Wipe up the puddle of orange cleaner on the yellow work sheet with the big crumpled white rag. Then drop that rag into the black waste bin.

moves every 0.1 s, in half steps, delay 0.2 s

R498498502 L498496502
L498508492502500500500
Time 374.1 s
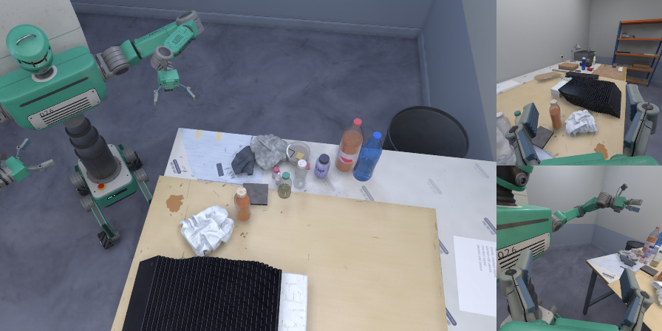C558 R304804462561507579578510439116e193774442 L429778497532507406408477467116e428798627

L501526476506498500500
R496498500 L506548458512498501500
L511564443516498501500
L514574435516496501500
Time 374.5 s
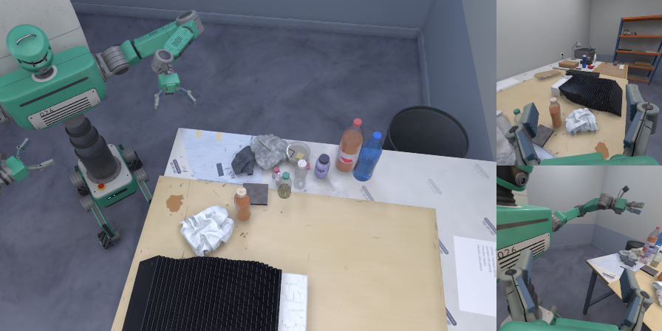C558 R304804463561507579578510439116e193774442 L430782493533510406409478466116e428797626

L514580433518496501500
L514580435518496501500
L512578435518496501500
L512578435518496501500
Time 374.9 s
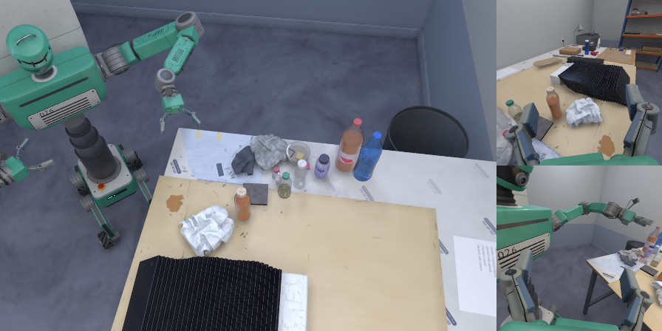C558 R304804462561507579578510439116e193774442 L433800479535523409410482461116e430789613

L514580433518496501500
L514580433518496501500
L514580433520496501500
L514578435518496501500
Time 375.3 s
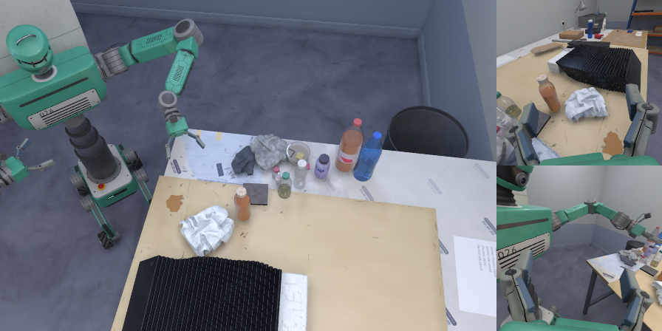C558 R304804462561507579578510439116e193774442 L437818464537535414411487456116e431785595

L514576435518496501500
L516578435518496501500
L516578435518496501500
L516576437518494501500
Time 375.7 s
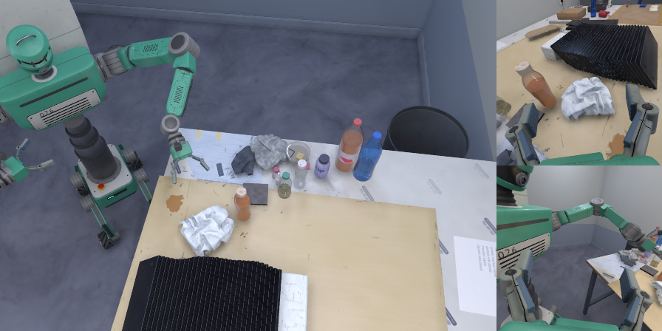C558 R304804462561507579578510439116e193774442 L440836448539547421413493452116e428784575

L513572439516496501500
L511560449514496501500
L508542462510498501500
L505520480506498500500
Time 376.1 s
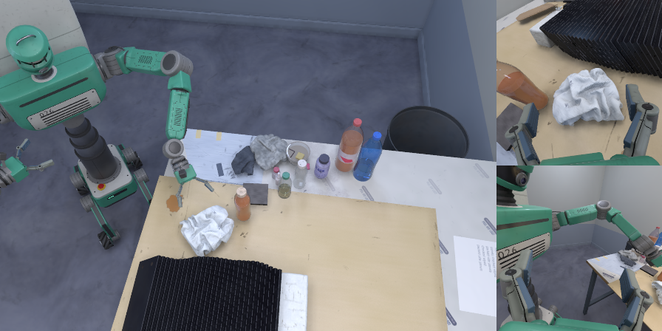C558 R304804462561507579578510439116e193774442 L444854434541557429414498449116e422788554

R500496504 L502504496
hold
L500496504
hold
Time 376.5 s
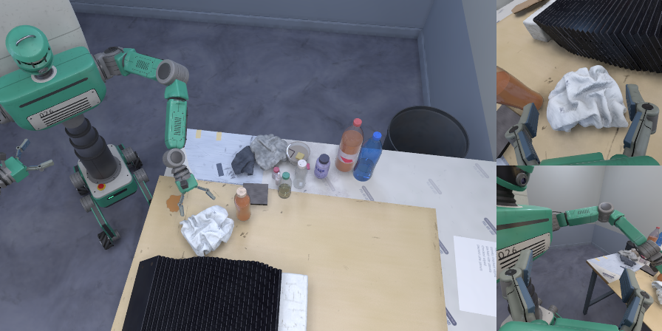C558 R304804462561507579578510439116e193774442 L445858430542560432415500448116e418791545

hold
hold
L500494506
hold
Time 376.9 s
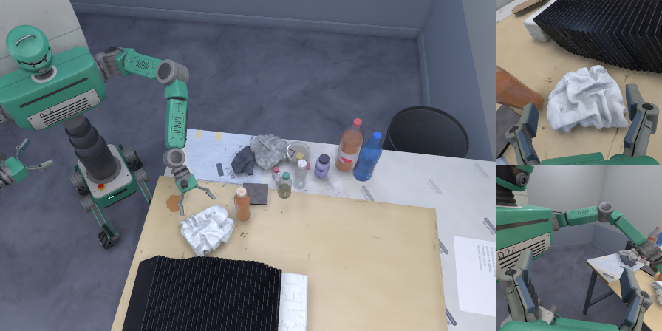C558 R304804462561507579578510439116e193774442 L445858430542560432415500448116e419791545

hold
hold
L504516492
L511536481
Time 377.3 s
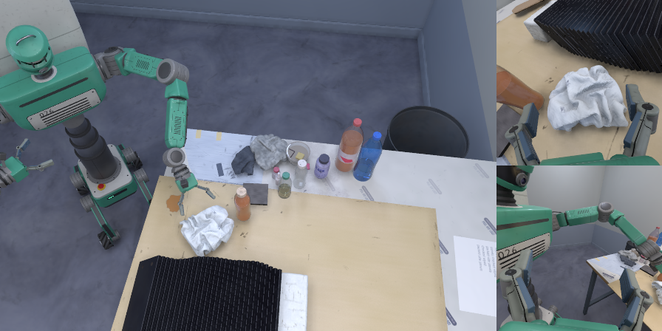C558 R304804462561507579578510439116e193774442 L445858430542560432415500448116e419791546

L518556471
L520564465
L518564467
L516556473
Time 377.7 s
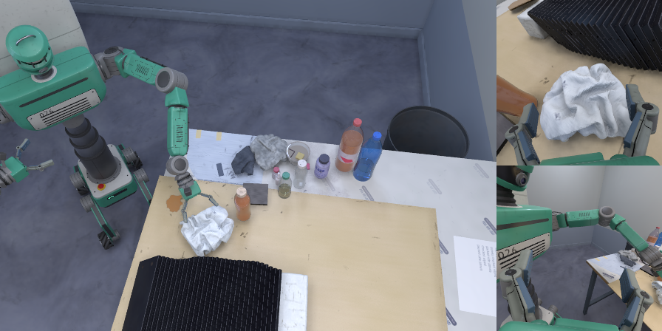C558 R304804462561507579578510439116e193774442 L448867425542561432415500448116e417797541

L511548483
L507540488498502500460
L506534492498500500490
L504528494498500500490
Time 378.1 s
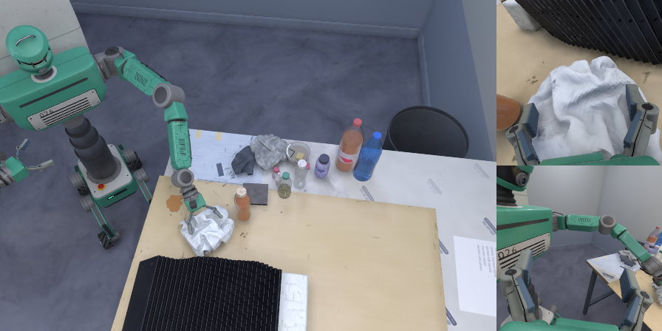C558 R304804462561507579578510439116e193774442 L451880419541561432415500448116e413809532

L502516498500500498490
L500504504500500498490
L498496506500500500490
L498496506500500500490
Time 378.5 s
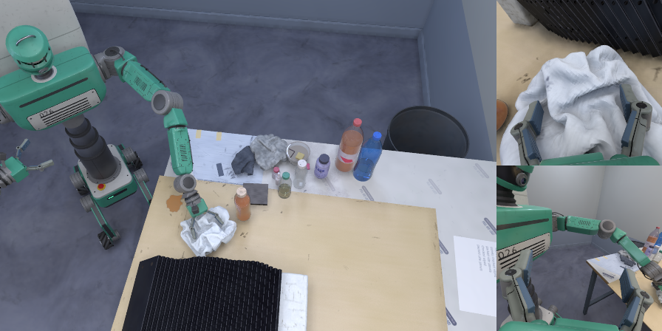C558 R304804462561507579578510439116e193774442 L452885417542560432415500448106e410816529

L500496504500500500490
L498498504500500500490
L498498506498500500490
L498498506498500500490
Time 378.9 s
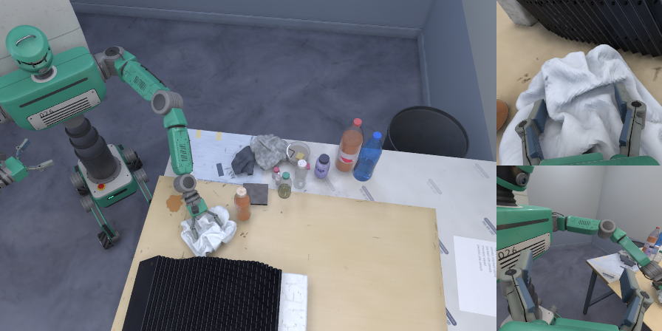C558 R304804462561507579578510439116e193774442 L452885417541560432414500448095e410816529

L500496506500500500490
L498496504500500500490
L498496504500500500490
L498498504500500500490
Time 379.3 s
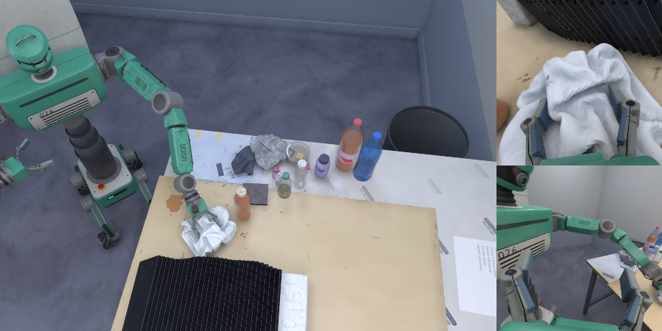C558 R304804462561507579578510439116e193774442 L452885417541560432414500448080e410816529

L500498506500500500490
L498496506500500500490
L498496506500500500490
L498496504500500500490
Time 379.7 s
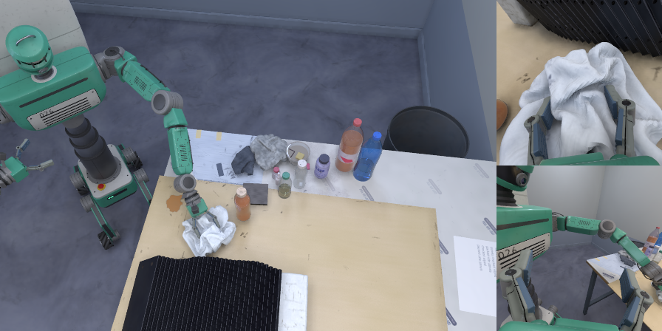C558 R304804462561507579578510439116e193774442 L452885417541560432414500448068e410816529

L500498504500500500490
L500498504500500500490
L498498506500500500490
L498496506498500500490
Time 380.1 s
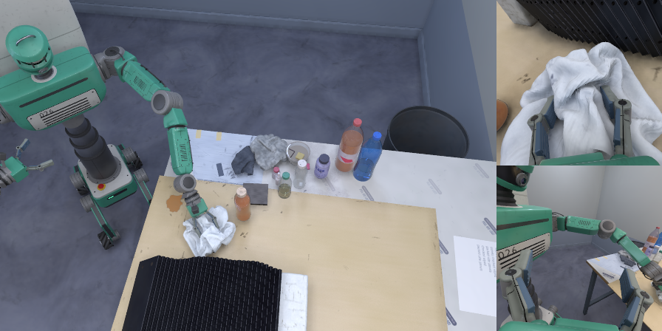C558 R304804462561507579578510439116e193774442 L452885417541560432414500448064e410816529

L498496506498500500490
L498496504500500500490
L500498504500500500490
L500498504500500500490
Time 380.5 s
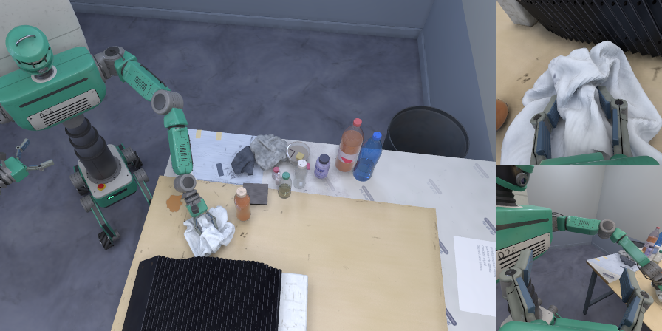C558 R304804462561507579578510439116e193774442 L452885417541560431414500448054e411816529

L498498506500500500490
L498496506500500500490
L498496506500500500490
L498496504500500500490
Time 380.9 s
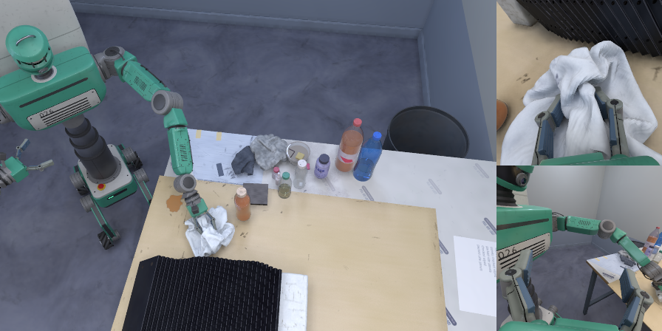C558 R304804462561507579578510439116e193774442 L452885417541560432414500448038e410816529

L498498504500500500490
L500498506500500500490
L500496506498500500490
L498496506498500500494
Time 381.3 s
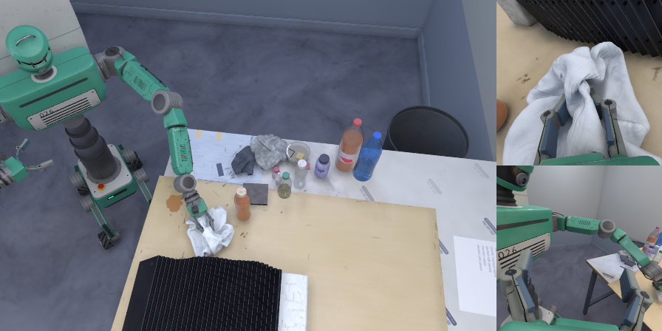C558 R304804462561507579578510439116e193774442 L452885417541560432414500448016e410816529

L498498504500500500495
hold
hold
L498496506
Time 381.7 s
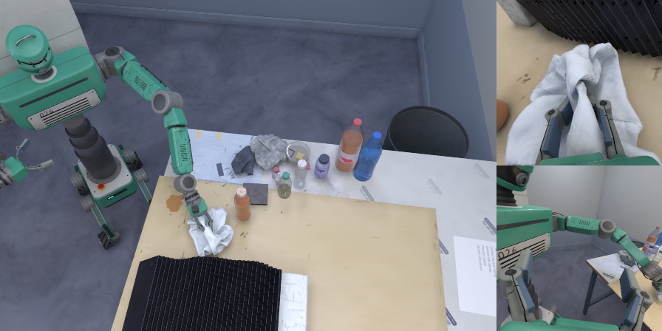C558 R304804462561507579578510439116e193774442 L452885417541560432414500448003e410816529

hold
L496486508
L491468512
L483446519502502502500
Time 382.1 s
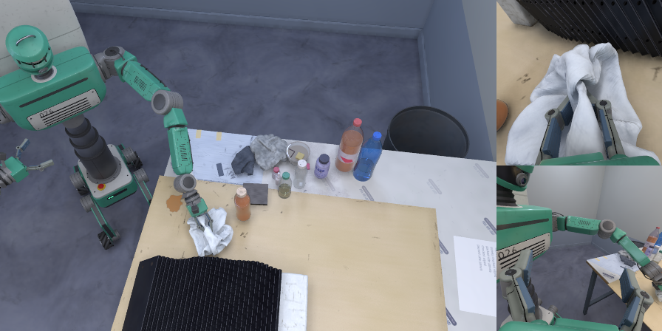C558 R304804462561507579578510439116e193774442 L452885417541560432414500448003e410815529

L472432529504504502500
L460434538504506502500
L447448551504508502500
L435466560504508502500
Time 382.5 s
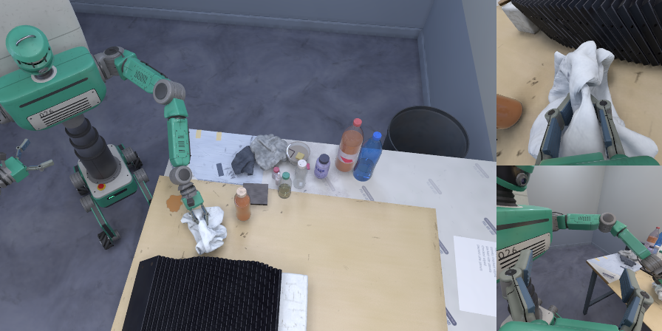C558 R304804462561507579578510439116e193774442 L448873421540561432413500450003e414806534

L426482568504506502500
L424502568504506502500
L428520564504506502500
L439538555504504502500
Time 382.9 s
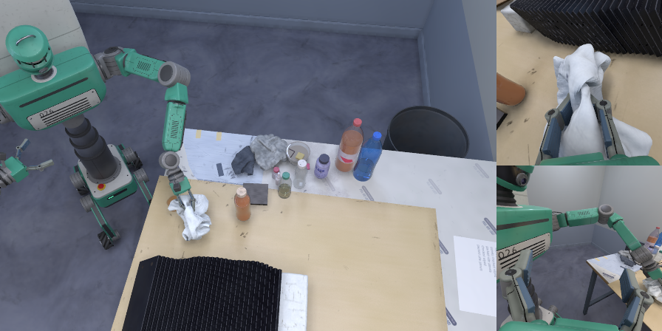C558 R304804462561507579578510439116e193774442 L433867434535563431411500455003e420794545

L452554543
L466560532
L479548521
L487528513
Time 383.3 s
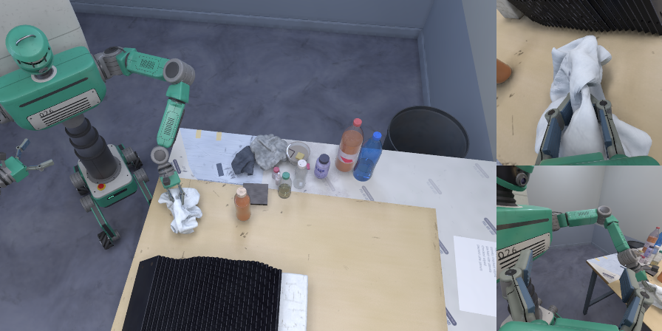C558 R304804462561507579578510439116e193774442 L421877444533565432410500457003e424796551

L494512508
hold
hold
hold
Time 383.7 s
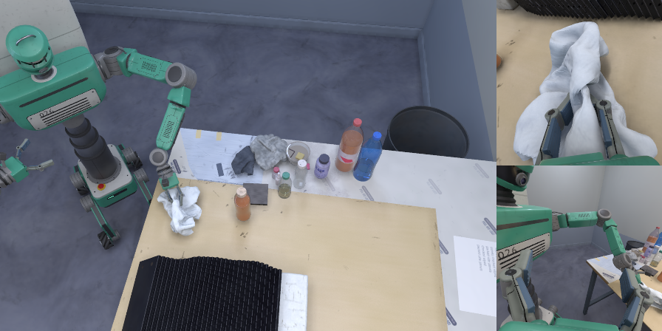C558 R304804462561507579578510439116e193774442 L419883446533565432410500457003e425801551

hold
L484508503
L464520502
L446520503
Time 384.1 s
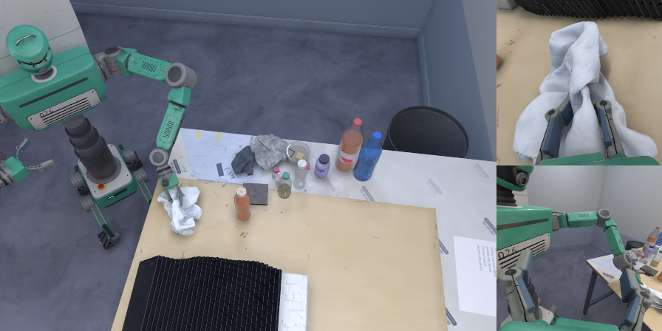C558 R304804462561507579578510439116e193774442 L419883446533565432410500457003e425802551

L439510509
L444504533
L459500554
L488500567
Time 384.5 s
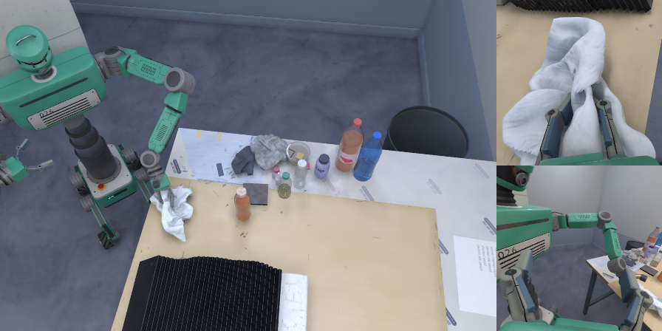C558 R304804462561507579578510439116e193774442 L407887448533565432410501457003e423804547

L520500569
L551500555
L570500530
L574500494
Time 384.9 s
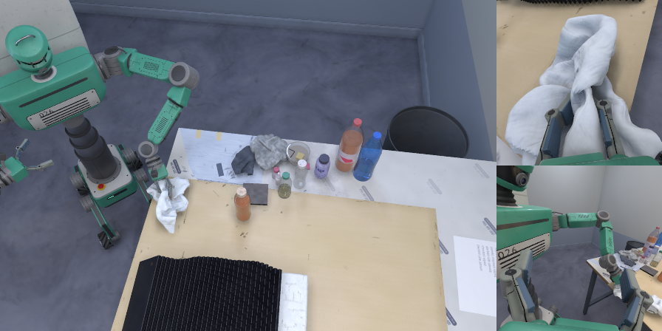C558 R304804462561507579578510439116e193774442 L406887461533565431410500457003e427805555

L566500462
L540500434
L506500420
L464498426
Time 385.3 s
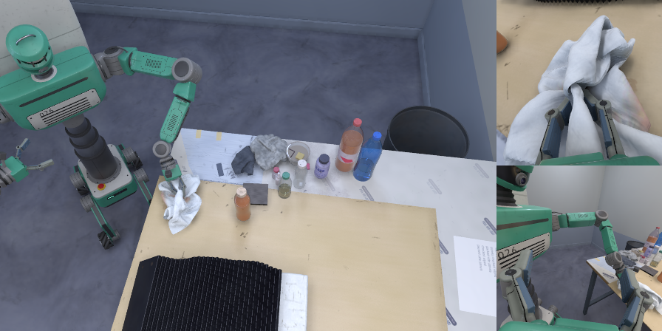C558 R304804462561507579578510439116e193774442 L421887457533565432410500457003e430804561

L433498444
L415500481
L411500521
L431500560
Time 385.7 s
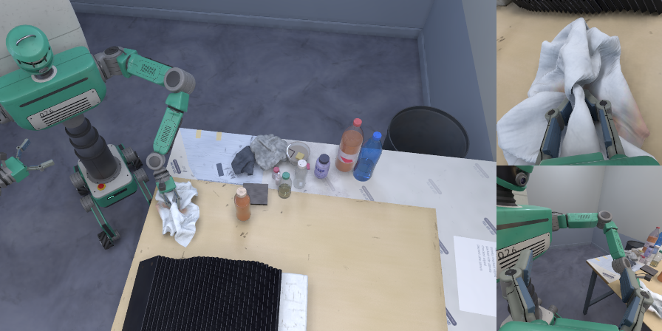C558 R304804462561507579578510439116e193774442 L413887444533565432410500456003e423804547

L459500586
L505498592
L545498585
L577500554
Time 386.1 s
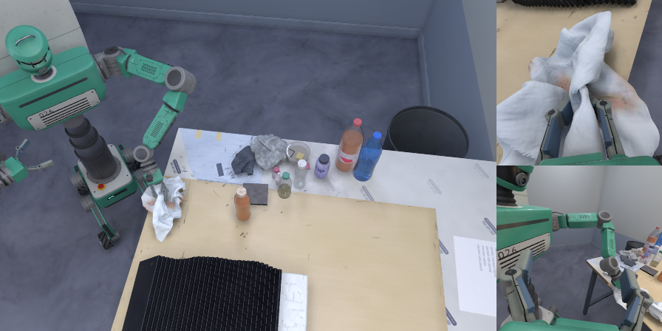C558 R303804462561507579578510439116e193774442 L401887457533565432410501457003e424805549

L591500517
L590500473
L571498440
L537498416
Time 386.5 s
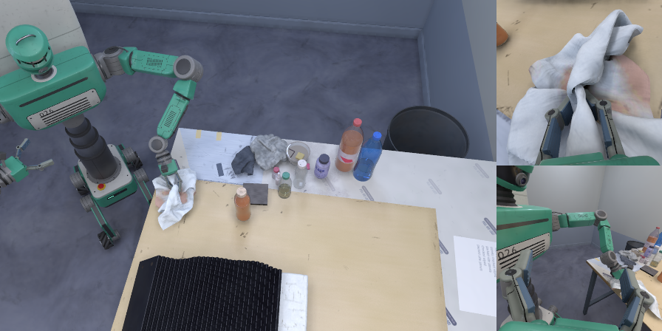C558 R304804462561507579578510439116e193774442 L417887465533565431410500457003e431804564

L499498406
L457498415e455500411
L426498434
L405498471
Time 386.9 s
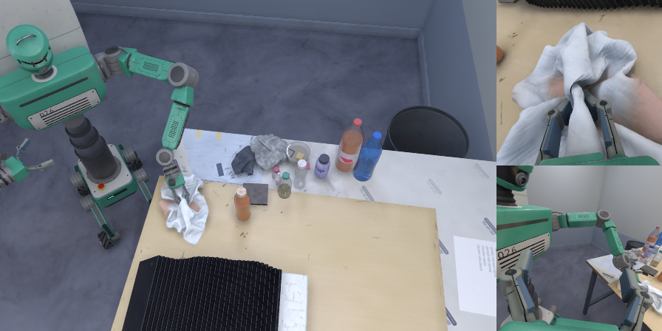C558 R304804462561507579578510439116e193774442 L423887447533565432410500457003e426804554

L399498508
L413498547
L434500576
L473500595
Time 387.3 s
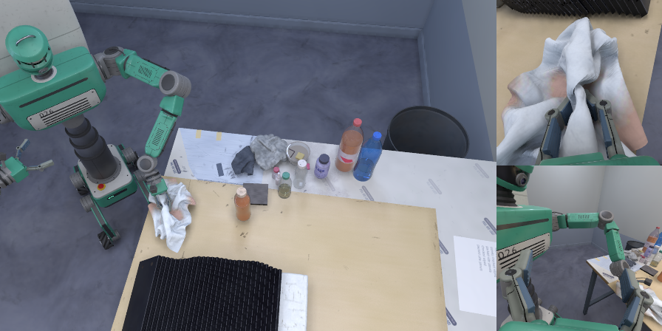C558 R304804462561507579578510439116e193774442 L404887443533565432410501457003e420803542

L506498601
L545498589
L574498568
L592500533
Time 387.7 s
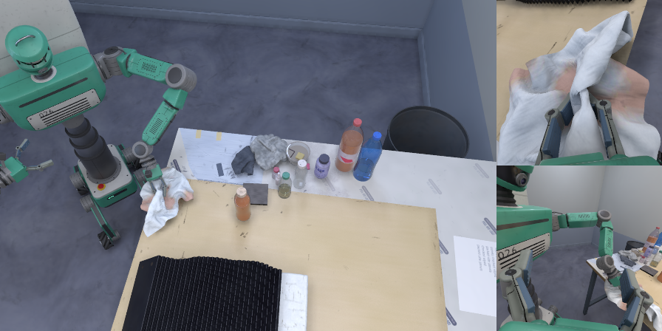C558 R304804462561507579578510439116e193774442 L400887462533565431410500457003e425803551

L596500497
L586498459
L568498432
L533498412
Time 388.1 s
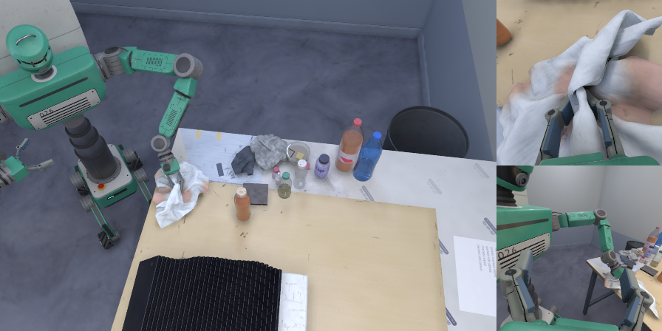C558 R304804462561507579578510439116e193774442 L420887466533565431410500457003e431802565

L495498404500500500500
L457498413
L430498430e454502421
L422498460e463500442
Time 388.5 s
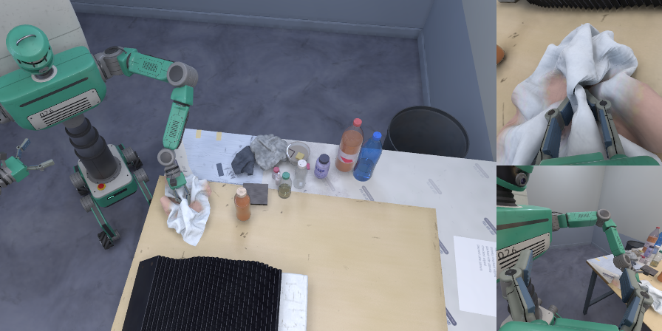C558 R304804462561507579578510439116e193774442 L425887447533565432410500457003e426802553

L431498486
L460498500
hold
hold
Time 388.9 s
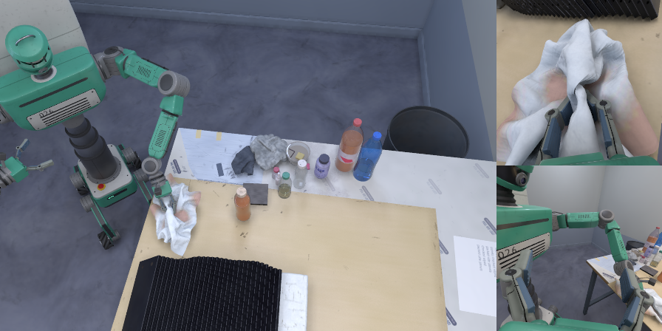C558 R304804462561507579578510439116e193774442 L410887439533565432410500457003e419802541

hold
hold
hold
L475500513
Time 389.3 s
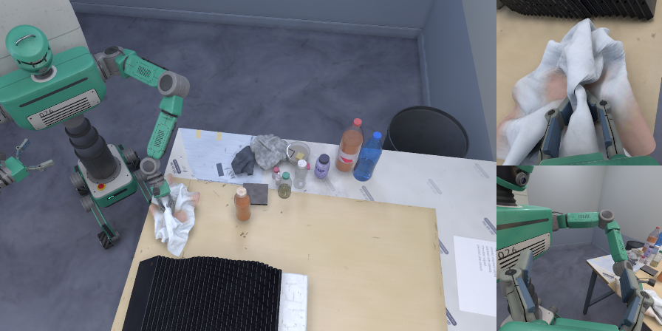C558 R304804462561507579578510439116e193774442 L410887439533565432410500457003e418802540

L450502527
L439502555
L446502579
L477502597
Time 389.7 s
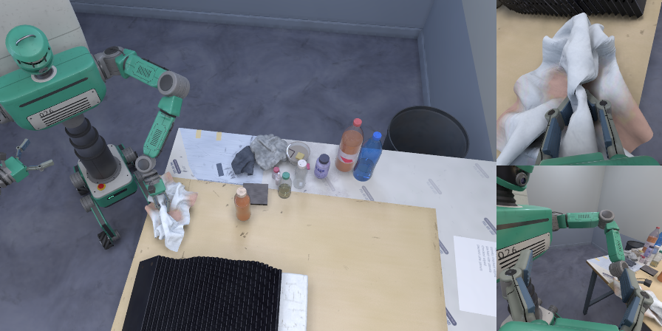C558 R304804462561507579578510439116e193774442 L403887443533565431410500457003e418802540

L512502601
L549502589
L576502566
L596502531
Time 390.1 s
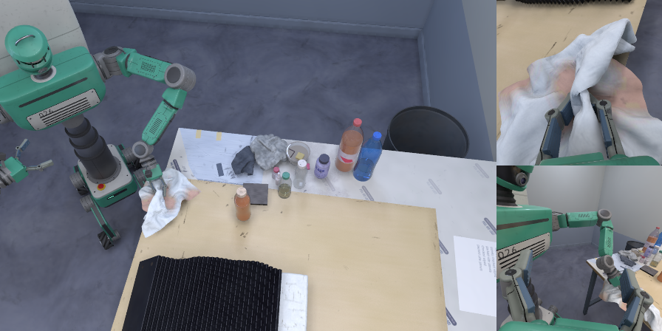C558 R303804462561507579578510439116e193774442 L400887462533565431410500457003e424802551

L600502496
L589502457
L568502426
L527502407e465498418
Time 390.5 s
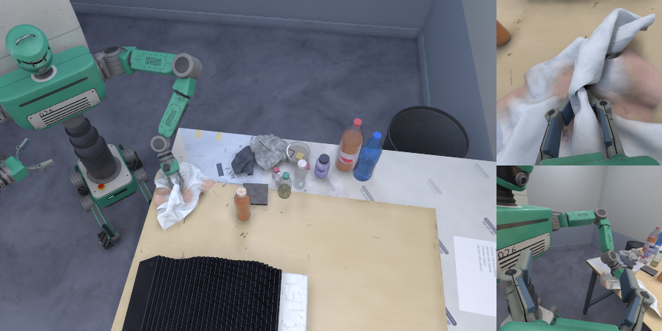C558 R304804462561507579578510439116e193774442 L419887465532565431410500457003e430801564

L485502405
L442502423
L413502451
L402502495
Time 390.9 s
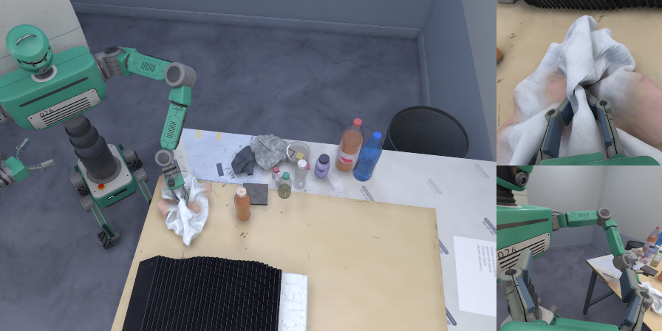C558 R304804462561507579578510439116e193774442 L422887446533565432410500457003e424800551

L408502535
L438502571
L475502589
L519502587
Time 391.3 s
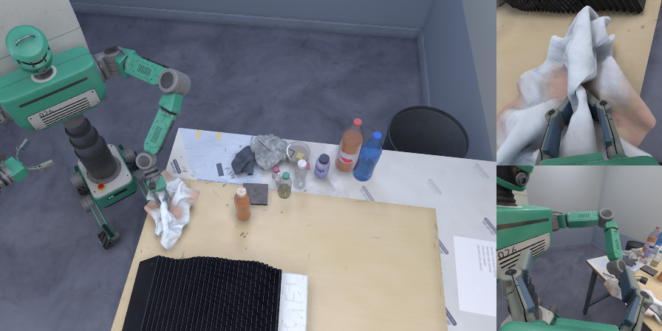C558 R304804462561507579578510439116e193774442 L403887447533565431410500457003e419801543

L552502569
L574502536
L578502502e509496523
L566502470
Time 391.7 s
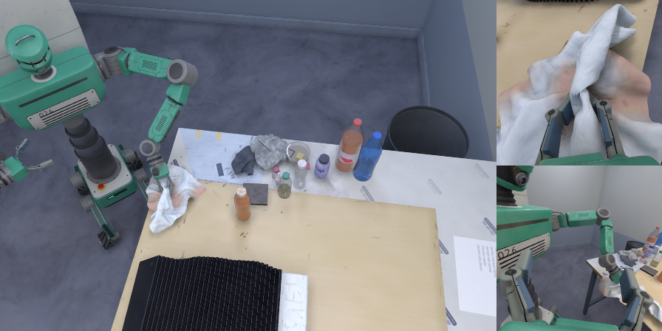C558 R304804462561507579578510439116e193774442 L408887462533565431410500457003e427800555

L543502446
L515502443
L493502452
L488502471
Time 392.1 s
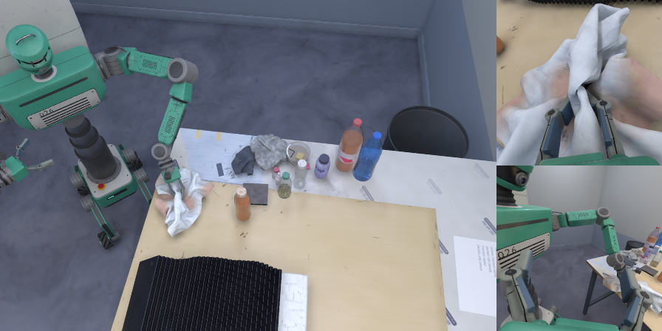C558 R304804462561507579578510439116e193774442 L419887455533565431410500457003e427799556

hold
hold
hold
hold
